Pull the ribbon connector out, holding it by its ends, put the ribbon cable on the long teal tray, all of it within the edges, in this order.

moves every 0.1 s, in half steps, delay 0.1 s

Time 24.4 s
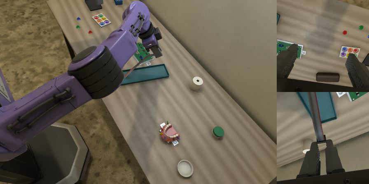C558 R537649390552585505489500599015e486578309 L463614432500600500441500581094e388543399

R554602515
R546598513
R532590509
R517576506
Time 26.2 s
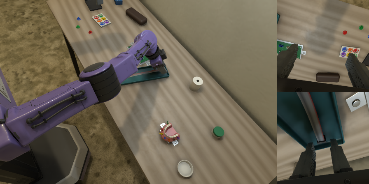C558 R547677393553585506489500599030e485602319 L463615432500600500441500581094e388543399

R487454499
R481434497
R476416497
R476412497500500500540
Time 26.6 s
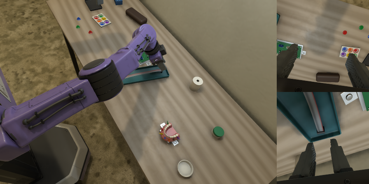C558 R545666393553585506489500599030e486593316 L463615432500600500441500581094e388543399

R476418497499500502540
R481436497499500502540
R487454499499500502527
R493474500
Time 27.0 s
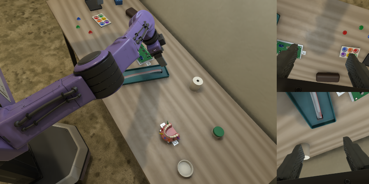C558 R541654393553585506489500599094e486585313 L463614432500600500441500581094e388543399

hold
hold
hold
hold
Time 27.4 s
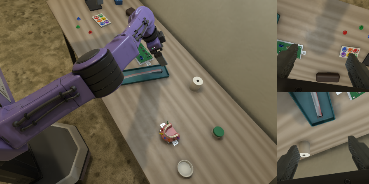C558 R541652393552585506489500599094e486584313 L463615432500600500441500581094e388543399

hold
hold
hold
hold
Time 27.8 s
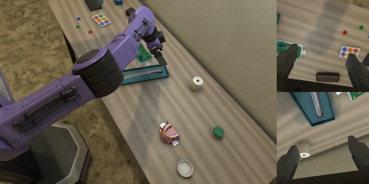C558 R541652393552585506489500599094e486584313 L463615432500600500441500581094e388543399

hold
hold
hold
hold
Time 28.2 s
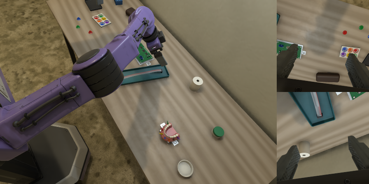C558 R541652393552585506489500599094e486584313 L463615432500600500441500581094e388543399

done
